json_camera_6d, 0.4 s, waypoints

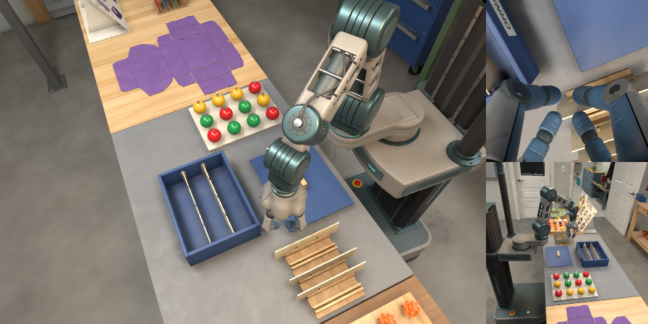R 101 144 871, 6 57 82, 72 55 -43, 26, tips 0 -23 158, 22 0 157, 0 22 157, -22 0 157. Base. Camera 931, -7 -57 -82
{"arm": {"position": [0.101, 0.144, 0.871], "rotation": [0.695, -0.615, 0.373, 0.717, 0.550, -0.429], "gripper": 0.026, "thumb": [0.000, -0.023, 0.158], "index": [0.022, 0.000, 0.157], "middle": [0.000, 0.022, 0.157], "ring": [-0.022, 0.000, 0.157]}, "base": [0.000, 0.000, 0.000]}

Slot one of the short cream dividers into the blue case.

{"arm": {"position": [0.178, 0.183, 0.847], "rotation": [0.361, -0.779, 0.513, 0.930, 0.261, -0.257], "gripper": 0.026, "thumb": [0.000, -0.023, 0.158], "index": [0.023, 0.000, 0.158], "middle": [0.000, 0.022, 0.157], "ring": [-0.022, 0.000, 0.158]}, "base": [0.000, 0.000, 0.000]}
